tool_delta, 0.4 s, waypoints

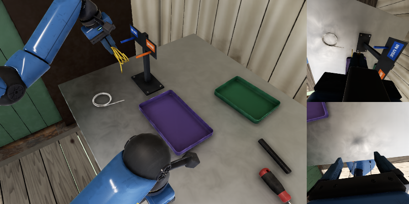R -15 539 202, 2 100 10, 55 7 -83, 94. L -165 460 709, 29 94 18, 80 -35 50, 9. Base. Camera 1521, -2 73 69, 100 3 0

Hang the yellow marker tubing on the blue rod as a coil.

R501499500500500500500 L564513505500500500491 B500500500
